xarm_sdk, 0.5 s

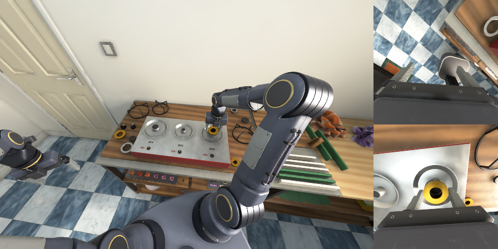R 436 -321 967, 1 0 -100, -44 -90 0, 63. L 382 409 1028, 0 0 -100, 17 -99 0, 110. Base. Head -18 49. Camera 47 -25 1545, 62 -21 -75, -32 -95 0
right.set_servo_cartesian([436.1, -321.1, 967.0, -179.7, -0.3, -26.2])
right.set_gripper_position(489)
left.set_servo_cartesian([381.9, 409.1, 1027.5, -179.8, 0.1, 9.9])
left.set_gripper_position(850)
base.move(0.0, 0.0, 0.0)
head.move(-18.4, 48.8)

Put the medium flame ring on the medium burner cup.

right.set_servo_cartesian([436.1, -321.0, 961.9, -179.7, -0.3, -26.1])
right.set_gripper_position(414)
left.set_servo_cartesian([382.0, 409.2, 1027.4, -179.8, 0.1, 9.9])
base.move(-0.1, 0.1, 0.0)
head.move(-18.3, 48.8)
